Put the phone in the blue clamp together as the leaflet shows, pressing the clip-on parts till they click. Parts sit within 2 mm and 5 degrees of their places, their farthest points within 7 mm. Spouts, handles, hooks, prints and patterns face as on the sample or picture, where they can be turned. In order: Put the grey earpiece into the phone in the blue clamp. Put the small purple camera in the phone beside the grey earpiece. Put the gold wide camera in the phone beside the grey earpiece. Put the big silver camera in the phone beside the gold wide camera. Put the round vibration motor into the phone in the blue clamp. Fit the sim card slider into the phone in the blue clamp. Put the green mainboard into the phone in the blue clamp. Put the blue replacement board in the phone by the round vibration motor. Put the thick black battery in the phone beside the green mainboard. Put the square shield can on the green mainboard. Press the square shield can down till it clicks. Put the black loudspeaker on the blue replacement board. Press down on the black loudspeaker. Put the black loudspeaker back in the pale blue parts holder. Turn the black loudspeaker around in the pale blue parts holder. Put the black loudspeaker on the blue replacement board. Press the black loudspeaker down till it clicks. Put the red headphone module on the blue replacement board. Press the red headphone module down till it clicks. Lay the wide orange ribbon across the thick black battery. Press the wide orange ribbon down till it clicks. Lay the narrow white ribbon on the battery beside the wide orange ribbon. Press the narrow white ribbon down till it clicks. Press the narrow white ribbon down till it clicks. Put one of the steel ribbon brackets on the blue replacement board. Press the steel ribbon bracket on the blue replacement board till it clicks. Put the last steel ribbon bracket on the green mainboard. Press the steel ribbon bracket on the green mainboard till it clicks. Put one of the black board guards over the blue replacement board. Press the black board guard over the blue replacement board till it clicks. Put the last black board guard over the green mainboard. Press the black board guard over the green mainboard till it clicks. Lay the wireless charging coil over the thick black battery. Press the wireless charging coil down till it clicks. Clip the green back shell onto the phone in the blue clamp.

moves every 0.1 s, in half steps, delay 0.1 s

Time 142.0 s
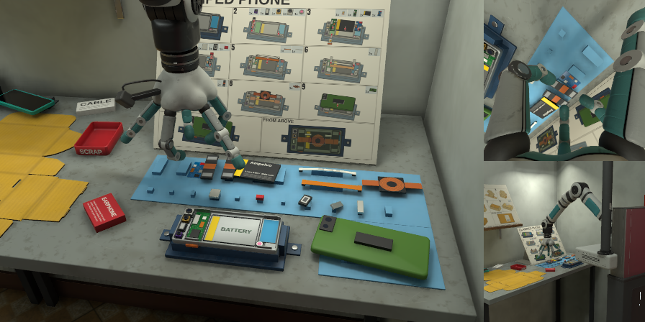C535 R472604414501600496548503588057t500463638i613463629m522529638r479530638l388464629e451478339

R484498466494560494500m504506506r496506506
R485498469494554494500t500496502
R486498475496546495500
R491502479497534496500
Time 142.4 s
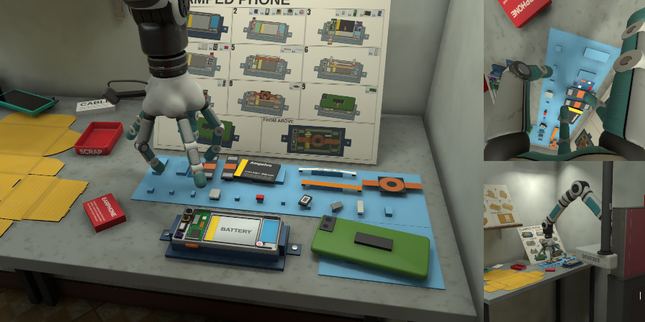C535 R469604407502600491580504560074t500456646i613463629m527537646r474537646l388464629e449476337

R494510486497522496500t500498500
R498524492498512499500
R499536497
R502540496
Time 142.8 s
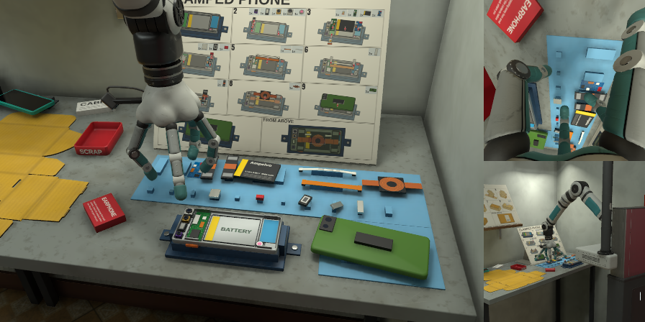C535 R467609405503599489588503547076t500454646i613463629m527537646r473537646l388464629e448478339

R502536496
R501524498
R501514498
hold
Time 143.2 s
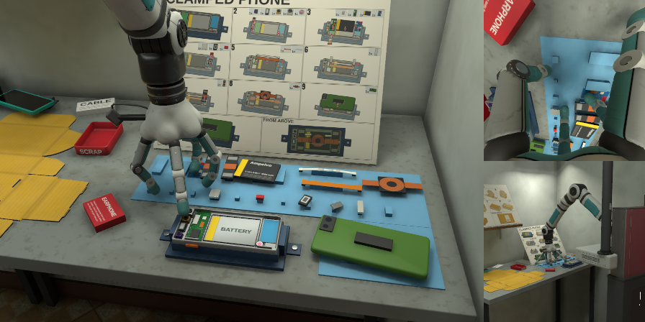C535 R467615405503599489588503548075t500454646i613463629m526537646r473537646l388464629e449481341

hold
Rm502501501
hold
Rm503502502
R498502490
R496504482
